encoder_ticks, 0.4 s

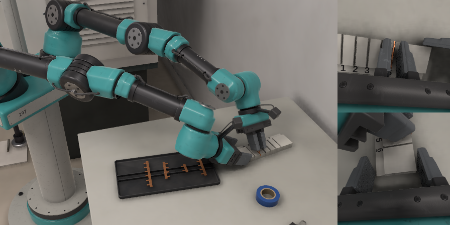R joints -10 86 22 40 45 102, 915 67 26, 42 76 -50, 88 -48 0, 69. L joints -7 83 23 -7 45 -24, 956 112 39, 50 -28 -82, -49 -87 0, 12. Camera 1265 -772 798, -48 66 -58, 81 59 0
1929,3029,2295,2506,2560,3207,69,1965,2987,2309,1970,2559,1779,12

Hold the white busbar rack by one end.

1931,3020,2311,2511,2555,3199,88,1964,2984,2312,1970,2559,1780,50
